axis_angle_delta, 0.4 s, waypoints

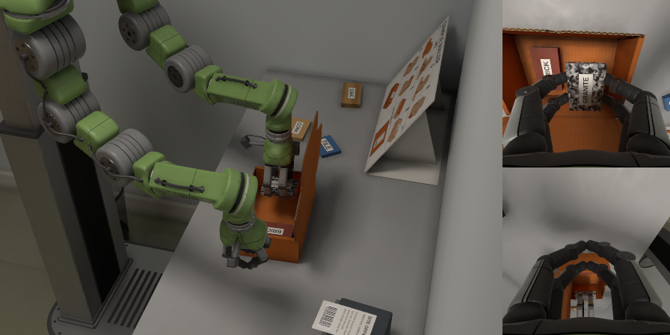R 524 -313 133, -2 26 -97, -100 -6 0, 0, tips 18 -6 146, 18 7 146, -18 7 146, -18 -6 146. L 516 -33 95, -1 0 -100, -7 100 0, 49, tips 18 31 146, 18 -33 146, -18 -33 146, -18 32 146. Base. Camera 867 -1279 1253, -24 72 -65, 96 29 -4

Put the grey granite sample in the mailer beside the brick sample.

right position: 0.0 0.1 0.0; rotation: 0.79 0.24 0.57 0.3; thumb: 0.0 0.2 -0.1; index: 0.0 -0.3 -0.2; middle: 0.0 -0.3 -0.1; ring: 0.0 0.4 -0.1
left position: 0.1 -0.3 -6.4; rotation: -0.70 -0.54 -0.48 0.7; gripper: 3.5; thumb: 0.0 -3.5 -1.5; index: 0.0 5.0 -2.5; middle: 0.0 5.0 -2.5; ring: 0.0 -4.8 -2.5
base: 0.0 -0.1 0.0
